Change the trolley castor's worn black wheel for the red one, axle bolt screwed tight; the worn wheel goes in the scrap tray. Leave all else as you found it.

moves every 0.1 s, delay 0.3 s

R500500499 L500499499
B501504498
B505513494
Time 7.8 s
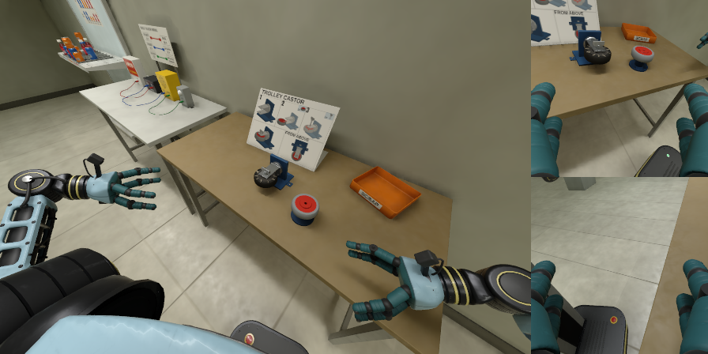C546 R551609278410540519526513596112t519434631i519566631m481566631r481434631e620582194 L422597333590532530537481409112t519566631i519434631m481434631r481566631e397600247

B510525489
B515536483
B520545479
B523552476
L500501501 B524556474
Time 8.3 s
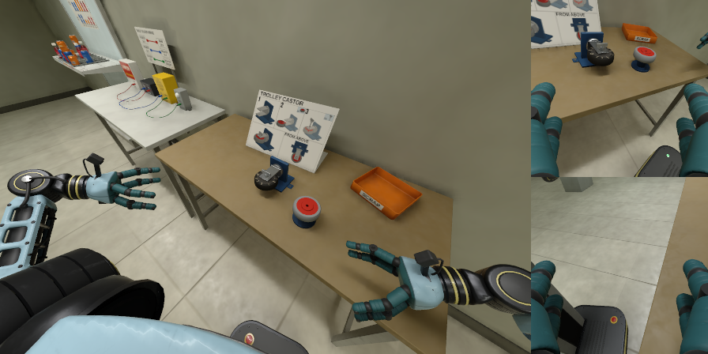C546 R550609279410540519526513596112t519434631i519566631m481566631r481434631e620582195 L421596333590532530537481409112t519566631i519434631m481434631r481566631e396600247

B524556473
B523554475
B521549477
B517542480
B513532485
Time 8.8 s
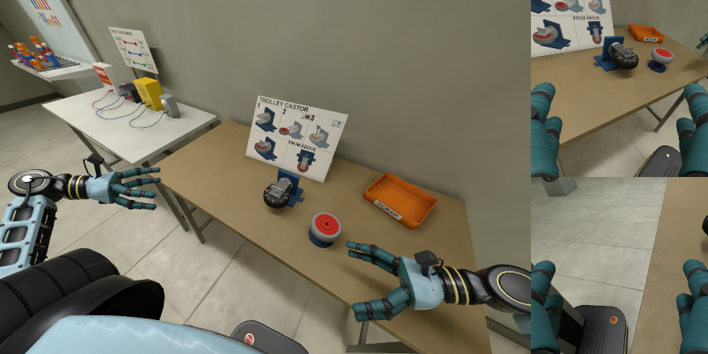C546 R551609278410540519526513596112t519434631i519566631m481566631r481434631e623582193 L422597333590532530537480409112t519566631i519434631m481434631r481566631e399600244

B508520491
B503508496
hold
hold
hold
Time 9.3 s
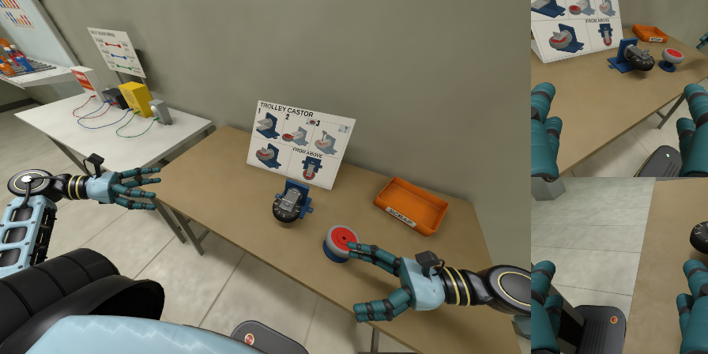C546 R552609278410540519526513596112t519434631i519566631m481566631r481434631e621582192 L423597332590532529537480409112t519566631i519434631m481434631r481566631e398600245

hold
hold
hold
hold
hold
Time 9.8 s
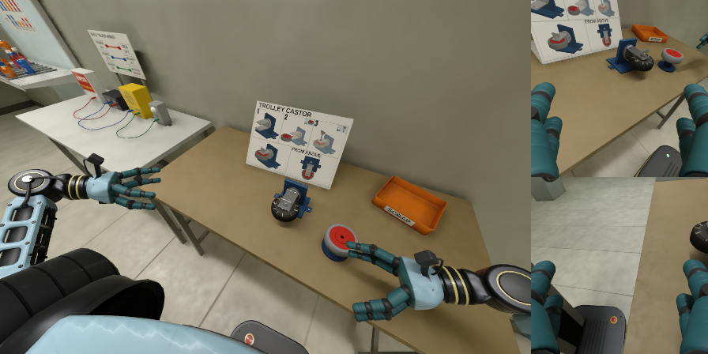C546 R551609278410540519526513596112t519434631i519566631m481566631r481434631e619582194 L422597333590532530537481409112t519566631i519434631m481434631r481566631e396600247

Le503503502
Le507509506
Le512515510
L503500500501500501500t500488500i500512500m500512500r500488500
L508501501501501503500e509510506
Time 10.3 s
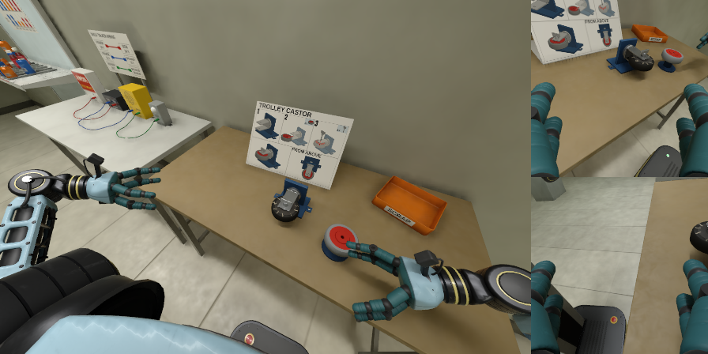C546 R551609278410540519526513596112t519434631i519566631m481566631r481434631e619582194 L422597333590532530537481409112t519566631i519434631m481434631r481566631e397601247

L517504503502501506500t500489500i500511500m500511500r500489500
L528507505504502510500t500489499i500510499m500510499r500490499
L539510509506502515500t500489500i500511500m500511500r500489500
L547513512507504518500t500489500i500511500m500511500r500489500
L551515515508505520500t500488500i500512500m500512500r500488500
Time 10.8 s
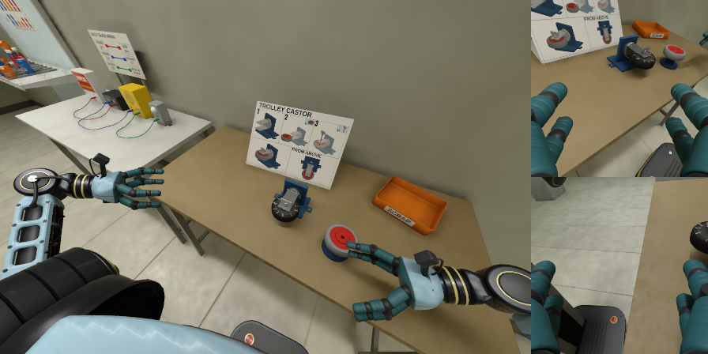C546 R551609278410540519526513596112t519434631i519566631m481566631r481434631e620582194 L425598334589535529537483409092t519554631i519446631m481446631r481554631e401605250

L551516517508506521500t500488500i500511500m500511500r500488500
L551515520508506522500t500488500i500511500m500511500r500488500
L550514522508507522500t500488500i500512500m500512500r500488500
L551513522507508522500t500488500i500512500m500512500r500488500
L552512520506509521500t500495500i500512500m500512500r500488500
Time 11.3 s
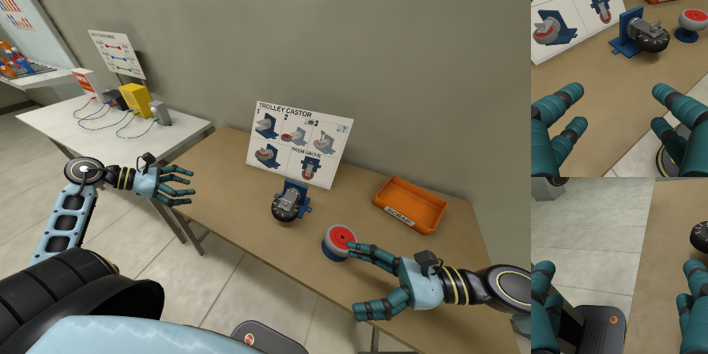C546 R551609278410540519526513596112t519434631i519566631m481566631r481434631e619582194 L444605340579555528533502406057t519535631i519462631m481462631r481538631e400605253

L554509516505510521500t500495500i500506500m500506500r500494500
L555507510505510521500i500506500m500506500r500495500
L554505503504511521500t500493499i500508498m500508498r500492498
L551504497503511520500t500499500i500502500m500502500r500498500e515473559
L547502492502511520500i500501500m500501500e529491555
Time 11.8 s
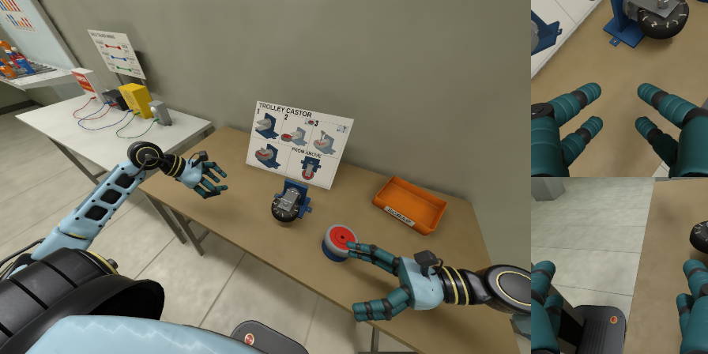C546 R551609278410540519526513596112t519434631i519566631m481566631r481434631e619582194 L466610348562575524517517403031t519523631i519476631m481476631r481524631e394595271

L546500488502512520500e542506550
L546497485501513520500
L546496484500514519500
L545495485499515519500
L544494488498516519500e563496540
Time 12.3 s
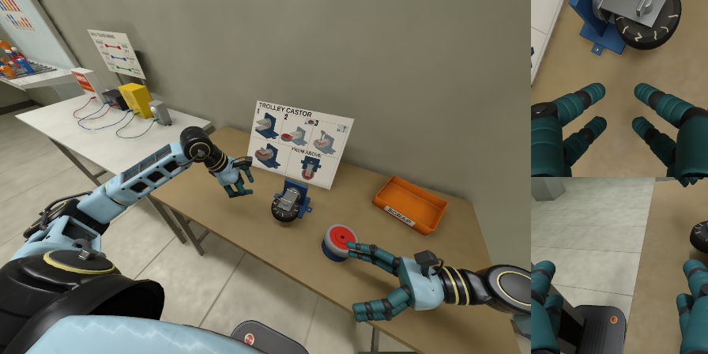C546 R551609278410540519526513596112t519434631i519566631m481566631r481434631e619582194 L487612346541589518495522403025t519521631i519479631m481479631r481521631e401586295

L544492491497516518500e561483538
L544491494496516518500e560473535
L541492495495514516500e557468529
L537496496495513515500e552469522
L529502497496511511500e540475514
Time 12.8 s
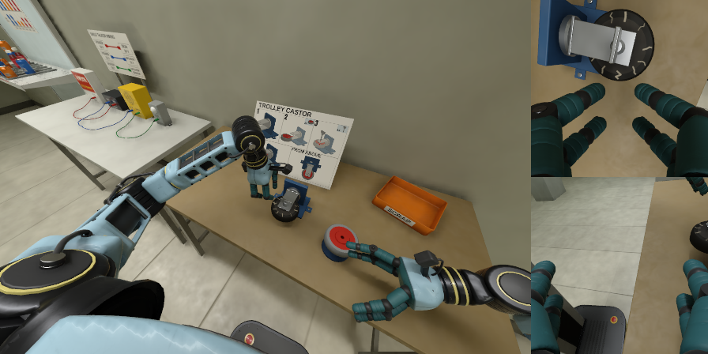C546 R550609278410540519526513596112t519434631i519566631m481566631r481434631e619582194 L503611342521597509471515405026t519521631i519479631m481479631r481521631e425587312

L521509498497508508500e528480509
L512513499e515487505
L505513499e505491503
L501510499500501500500
hold
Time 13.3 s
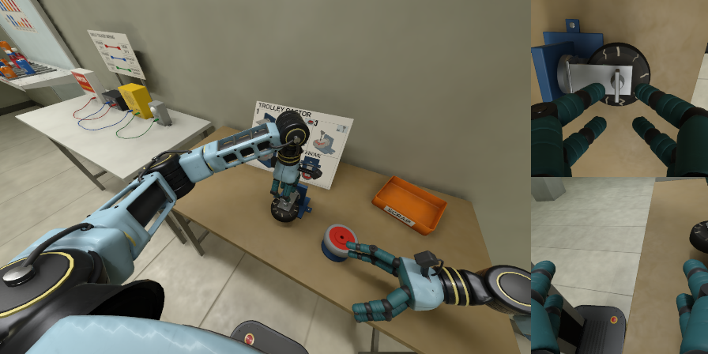C546 R550609278410540519526513596112t519434631i519566631m481566631r481434631e619582193 L518611340501600500453500412026t519521631i519479631m481479631r481521631e445576321

hold
hold
hold
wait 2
L498499499
hold
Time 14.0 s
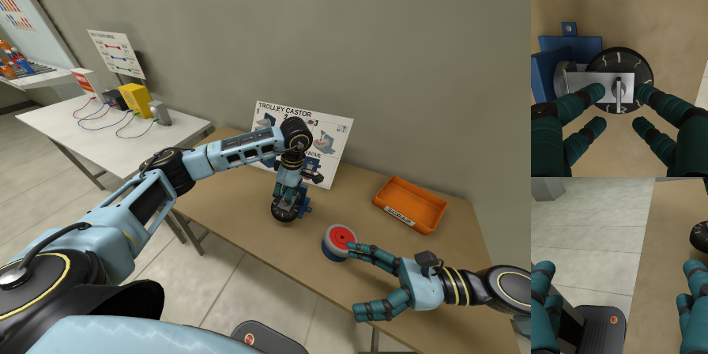C546 R550609278410540519526513596112t519434631i519566631m481566631r481434631e619582193 L519615340500600500451500413026t519521631i519479631m481479631r481521631e446574322

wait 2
L498502499t500495500i500505500m500505500r500494500
L498505499
L499510500t500495500i500505500m500505500
L499513500t500495500i500505500m500505500r500494500
L499516500500501500500t500495500i500505500m500505500r500494500
L499516501t500495500i500505500m500505500r500494500
L498513501t500495500i500505500m500505500r500494500
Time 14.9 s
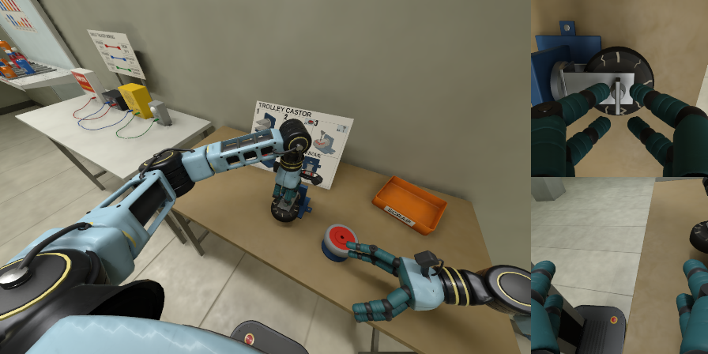C546 R550609278410540519526513596112t519434631i519566631m481566631r481434631e619582193 L519617340500600500451500413016t519516631i519484631m481484631r481516631e445575322

L499510500t500495500i500505500m500505500r500494500
L499506499t500495500i500505500m500505500r500499500
Lt500494497i500509496m500509496r500490495
Lt500482490i500527484m500527484r500472483
Lt500473481i500540468m500540468r500459467
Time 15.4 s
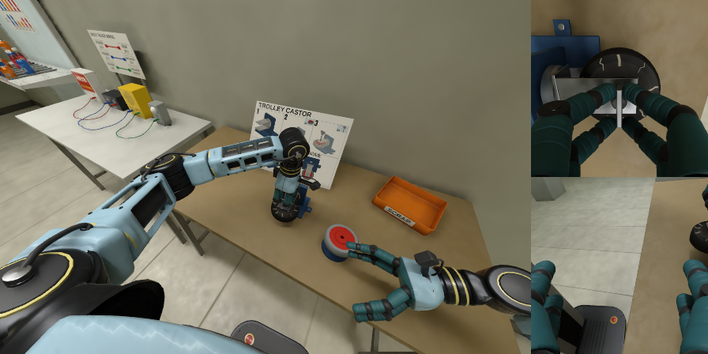C546 R550609278410540519526513596112t519434631i519566631m481566631r481434631e619582194 L519622340500600500451500413003t519509632i519490632m481490631r481509632e445577321

Lt500470478i500542462m500542462r500457461
L499501500500498500500t500471479i500542463m500541463r500458462
L499501500500490500500
L499500500500479500500
L499500500500471500500i500541464r500459463
L499500500500466500500
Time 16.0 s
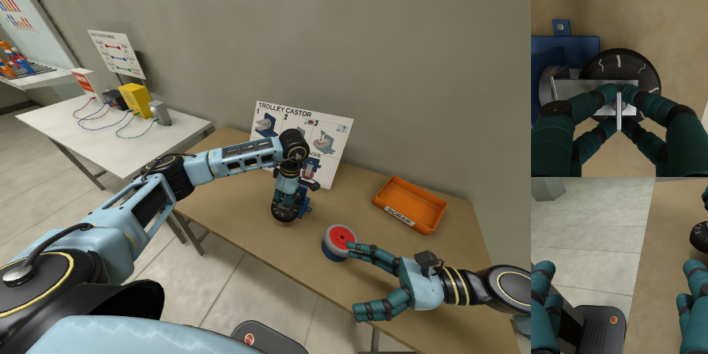C546 R550609278410540519526513596112t519434631i519566631m481566631r481434631e619582194 L519623340500600500451500413000t519507630i519492631m481492630r481507631e445577321

L499500500501458500500
L499500500501449500500
L499500500501443500500
L499500500500441499500
L499500500500441499500e502510496
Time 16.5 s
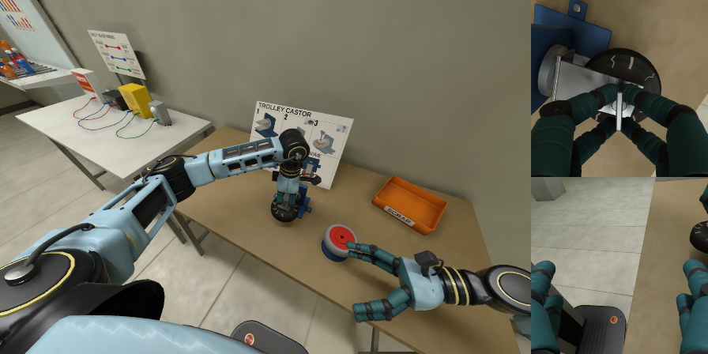C546 R550609278410540519526513596112t519434631i519566631m481566631r481434631e619582194 L519623341499600500487500401000t518507630i519492630m481492631r481507630e446578321

L499500500500444500500
L499500500500460500500e501503499
L498500500501478500500
L498500500501491500500
hold
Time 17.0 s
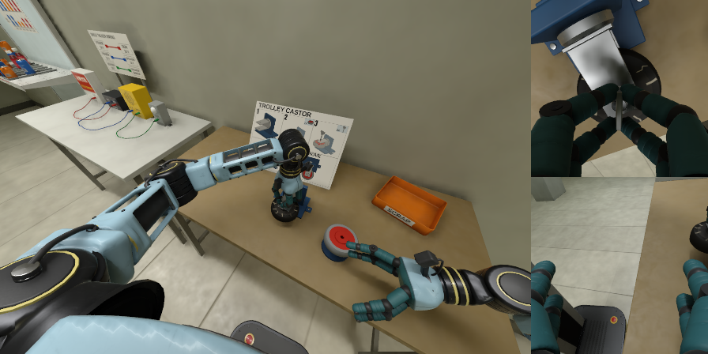C546 R550609278410540519526513596112t519434631i519566631m481566631r481434631e619582194 L519623340500600500563500423000t518507630i519492630m481492630r481507630e446581320

hold
hold
hold
Lt500484491i500524485m500525485r500475485
Lt500499500i500499500m500499500r500499500
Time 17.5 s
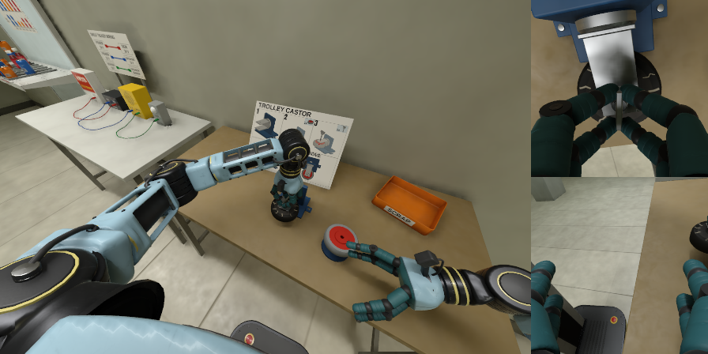C546 R550609278410540519526513596112t519434631i519566631m481566631r481434631e619582194 L519623340500600500577500437000t518507630i519492630m481492630r481507631e446581320

L498499500t500502500i500498500m500498500r500502500
L498498500t500504500i500496500m500496500r500504500
L498495500t500506500i500495500m500495500r500507500
L499490500t500507500i500494500m500495500r500507499e500491503
L499483500t500504500i500496500e501483506
L499479499r500502500e499478507
L499482499
hold
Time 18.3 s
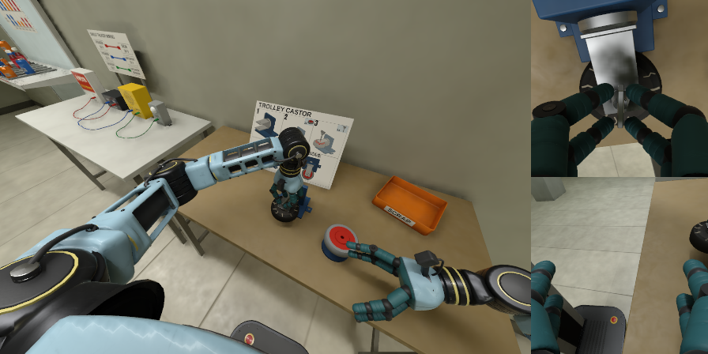C546 R550609278410540519526513596112t519434631i519566631m481566631r481434631e619582193 L519621340500600500577501436012t518514630i519486631m481486631r481514631e446580320

hold
hold
hold
L497499501505500495500t500497500i500504500m500505500r500495500
L495499503510500491500
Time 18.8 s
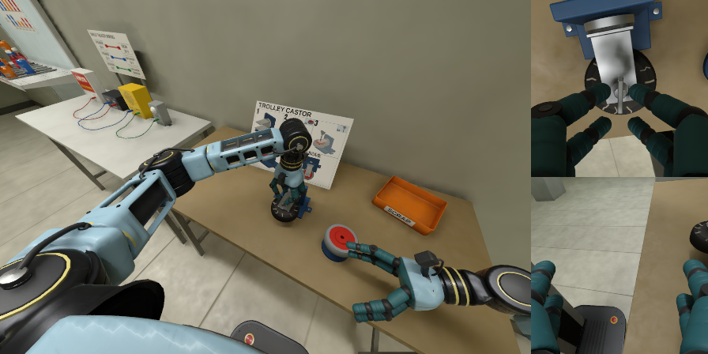C546 R550609278410540519526513596112t519434631i519566631m481566631r481434631e619582193 L519616340500600500577501436016t518516630i519484631m481484631r481516631e446574322

L494499505515500488500t500497500i500504500r500495500
L493499505516500486500t500497501i500504500m500505500r500495500
L493499506517500486500t500497500i500504500m500505500r500495500
L493500506517500486500t500496500i500504500r500495500
L494500506517500486500t500495500i500504500m500505500r500495500
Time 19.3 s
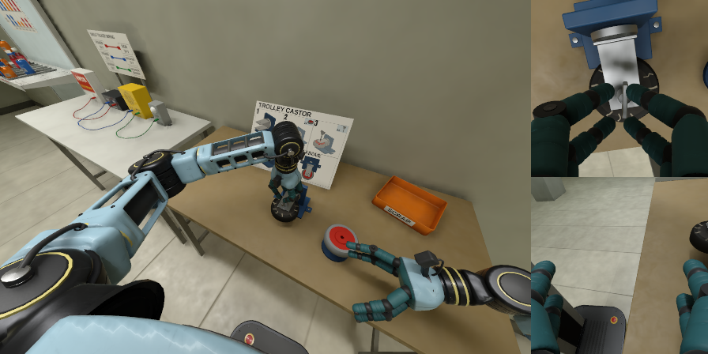C546 R550609278410540519526513596112t519434631i519566631m481566631r481434631e619582193 L518616342509599512577501437009t518513630i519488631m481489631r481512631e440575321

L494500505517500486500i500504500r500496500
L494500505517501486500t500496500i500504500
L494501504516501487500t500497499i500505498m500507497r500493497
L495507503511501490500t500486493i500520489m500522488r500477488
L497513500t500491495i500514493m500516492r500484492
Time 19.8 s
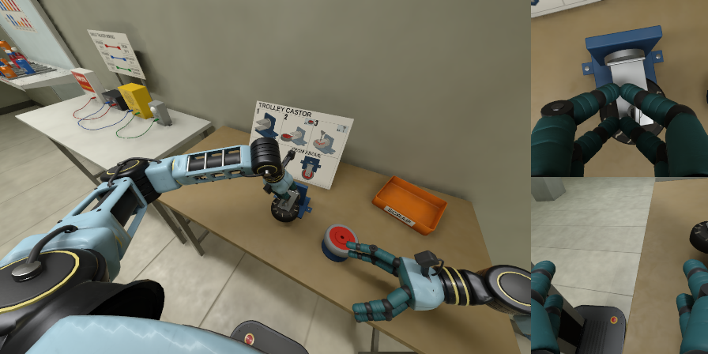C546 R551609278410540519526513596112t519434631i519566631m481566631r481434631e619582193 L516615345526591533577501437000t518508631i519493631m481493632r481507632e427577317

L497513493t500498499i500504498m500506497r500493497
L497510486r500495497
L498505480t500499499i500503498m500505497
L502502477r500495497
L510501475t500498499
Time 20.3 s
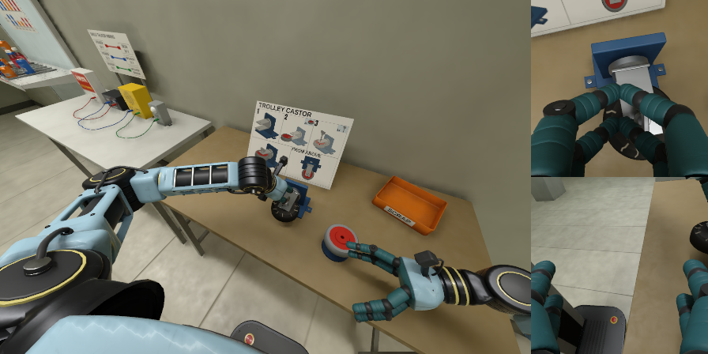C546 R551609278410540519526513596112t519434631i519566631m481566631r481434631e619582194 L515619346537581545577500436000t518506630i519494631m481494631r481506631e418579313

L519500477r500496498
L527500486m500506498
L532499497m500505498
L529499510r500497498
L523499520i500503499
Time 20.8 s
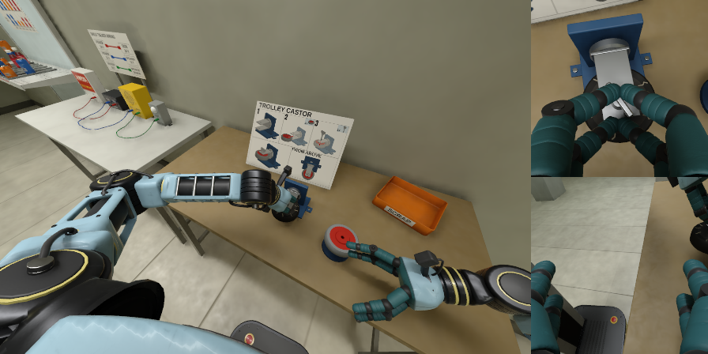C546 R551609278410540519526513596112t519434631i519566631m481566631r481434631e619582194 L518620337537581545577500436000t518507630i519494630m481493631r481505631e421582313

L512499528m500504498
L501499532r500497498
L487500531m500501499r500496498
L476501525
L468501514
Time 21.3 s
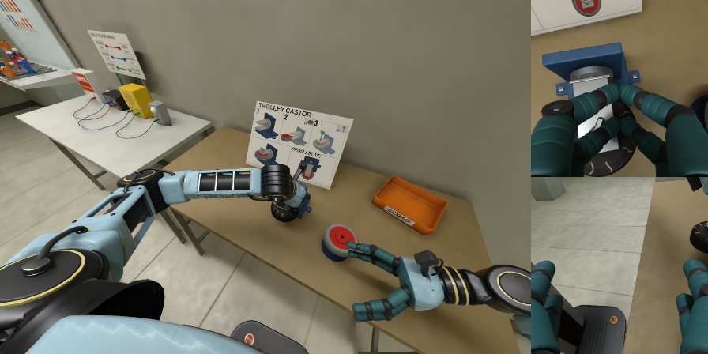C546 R550609278410540519526513596112t519434631i519566631m481566631r481434631e619582194 L528620342537581545577500436000t518507630i519494630m481495630r481507631e431583317

L465500500
L469498487
L476499477
L486501469
L497502466
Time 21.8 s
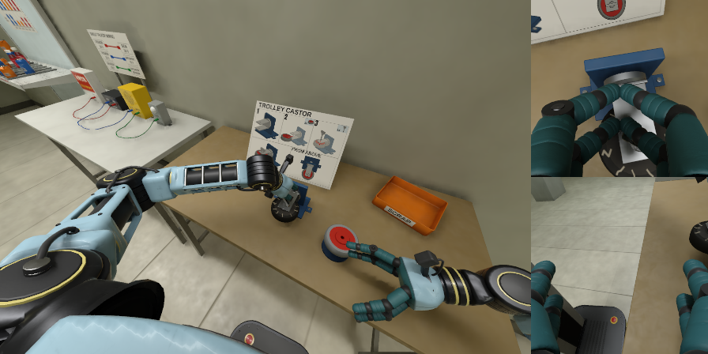C546 R550609278410540519526513596112t519434631i519566631m481566631r481434631e619582193 L518620349538581545577500436000t518507630i519494630m481494630r481508631e423581314

L511501469
L523500476
L531499487
L533499498
L529499511r500498499
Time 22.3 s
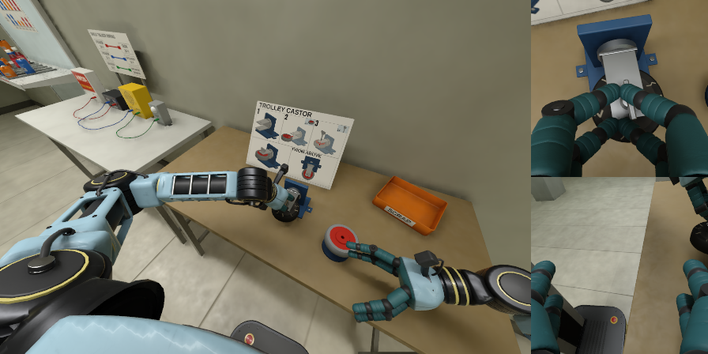C546 R551609278410540519526513596112t519434631i519566631m481566631r481434631e620582194 L516620338538581545577500436000t518507630i519494630m481493630r481505630e419581312

L522499522
L511499529
L499499532
L485500530
L474501524
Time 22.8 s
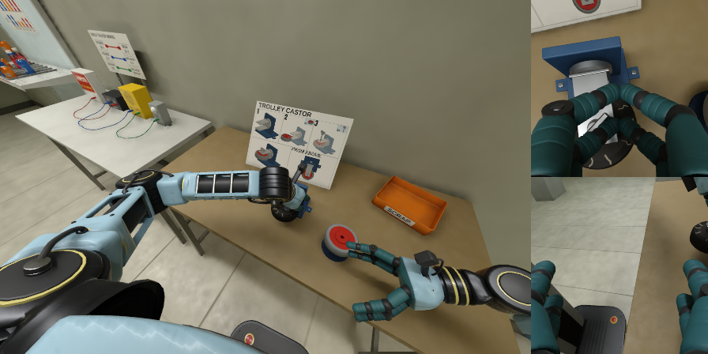C546 R551609278410540519526513596112t519434631i519566631m481566631r481434631e619582194 L527620341537581545577500436000t518507630i519494630m481495630r481507630e430584316

L467501512
L465499499m500501499
L470498485
L477499475
L490501470
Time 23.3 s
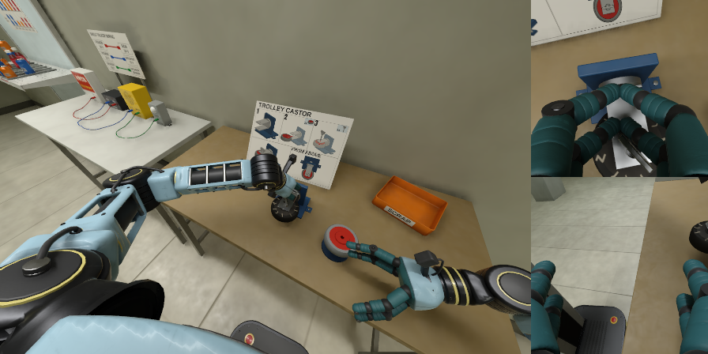C546 R550609278410540519526513596112t519434631i519566631m481566631r481434631e619582193 L522620350537581545577500436000t518507630i519494630m481494630r481508630e425582315

L501502470
L506501477m500503499
hold
hold
hold
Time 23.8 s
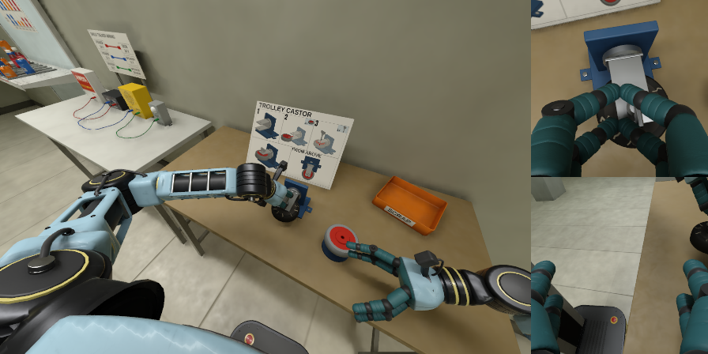C546 R551609278410540519526513596112t519434631i519566631m481566631r481434631e620582194 L515619341538581545577500436000t518507630i519494630m481493630r481505630e418581312

hold
hold
L509499492r500499499
L518499487
L527500491
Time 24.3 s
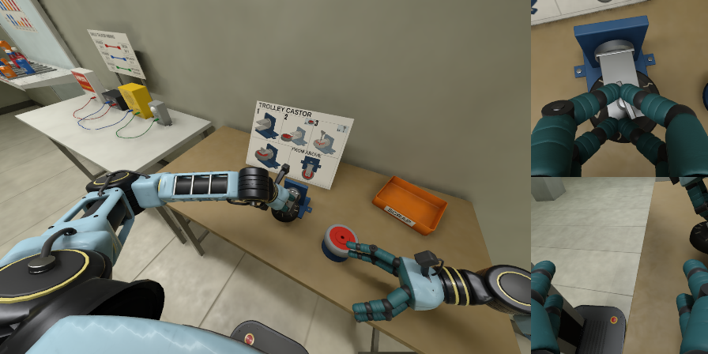C546 R551609278410540519526513596112t519434631i519566631m481566631r481434631e619582193 L516619339537581545577500436000t518507630i519494630m481492630r481505630e419582312

L530500501
L527500514
L521499523
L509499530
L496499532
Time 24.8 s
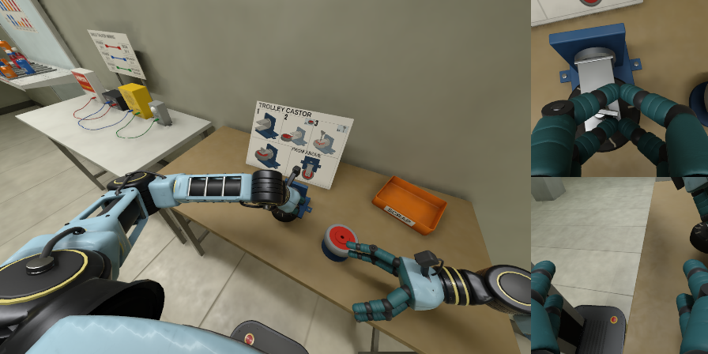C546 R551609278410540519526513596112t519434631i519566631m481566631r481434631e619582194 L524619337537581545577500436000t518507630i519494630m481492630r481506629e427584315

L483500529
L472501522
L466500510
L466499497i500504499
L471499483
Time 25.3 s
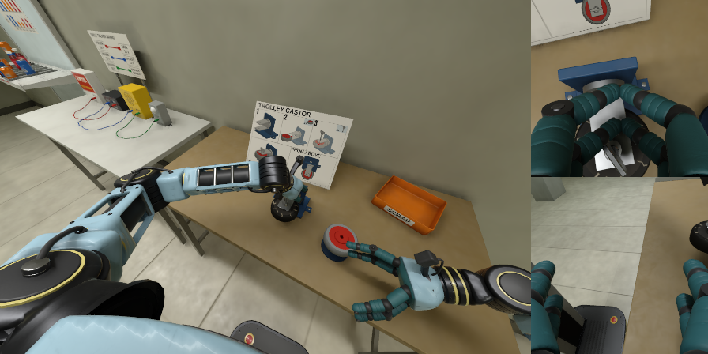C546 R550609278410540519526513596112t519434631i519566631m481566631r481434631e619582194 L526619347537581545577500436000t518507630i519494630m481496629r481508630e430583317

L478500474
L489501468i500504498
L502501467
L516501471
L526500479
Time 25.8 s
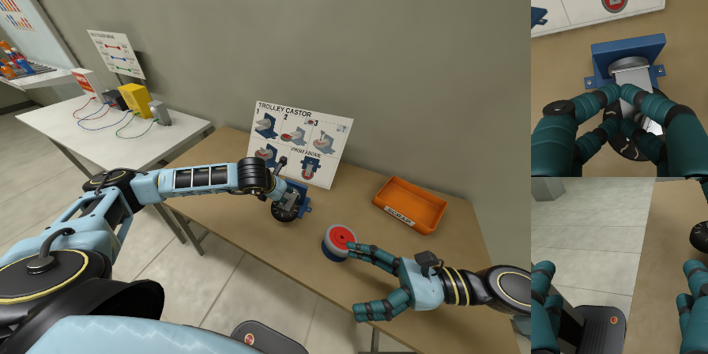C546 R550609278410540519526513596112t519434631i519566631m481566631r481434631e619582193 L514619345538581545577500436000t518507630i519494631m481493630r481506629e418580312

L532500490
L533499502
L527499514
L519499524
L507499530
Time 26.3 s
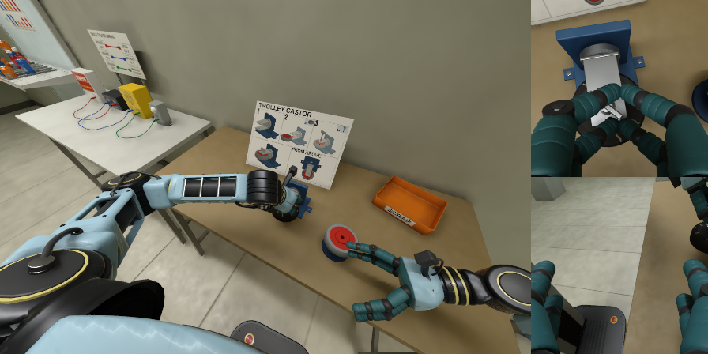C546 R551609278410540519526513596112t519434631i519566631m481566631r481434631e619582194 L522619337537581545577500436000t518507630i519494630m481492630r481506629e424584314

L494499532
L481500529t500498499
L472500521i500503499
L466500508
L466499494
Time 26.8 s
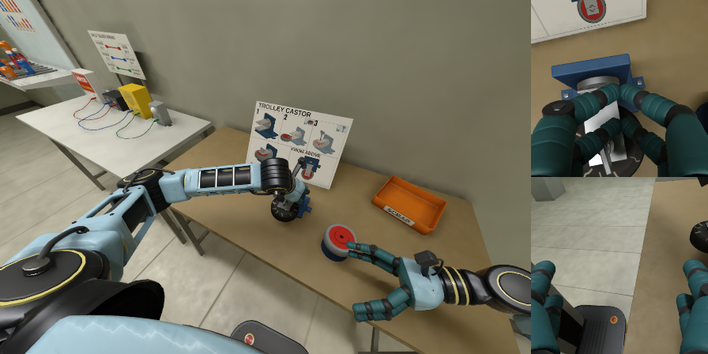C546 R550609278410540519526513596112t519434631i519566631m481566631r481434631e619582194 L527619347537581545577500436000t518507630i519494630m481496629r481508630e431584317

L472499482
L479500474
L489500477
L498497485
L502489496
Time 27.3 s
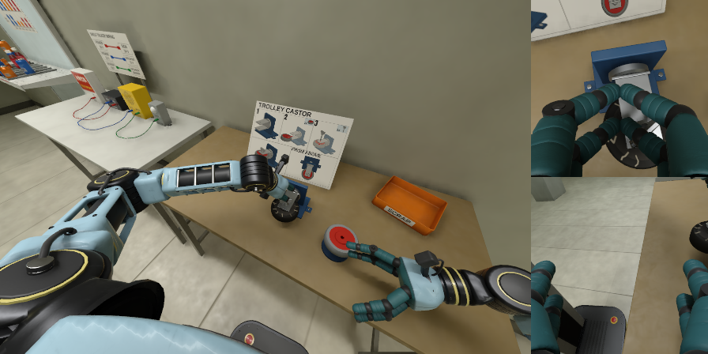C546 R550609278410540519526513596112t519434631i519566631m481566631r481434631e619582193 L515618347538581545577500436000t518507630i519494631m481494630r481507630e420581313

L502482503
L500484505
hold
hold
hold
